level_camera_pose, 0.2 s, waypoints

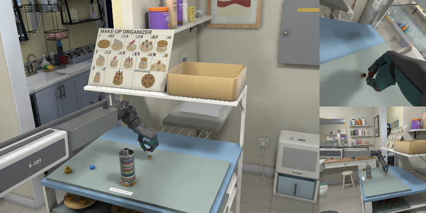R -77 705 1329, -4 100 -1, 100 4 -1, 14, tips 15 33 121, 24 62 123, 6 62 123, -8 30 72, -17 31 65. Base. Camera 775, -1 35 94, 100 4 0
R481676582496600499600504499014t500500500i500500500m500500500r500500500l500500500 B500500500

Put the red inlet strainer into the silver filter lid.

R478669576496600499600504506000t500503499i500499500m500498499r500500499l501500500
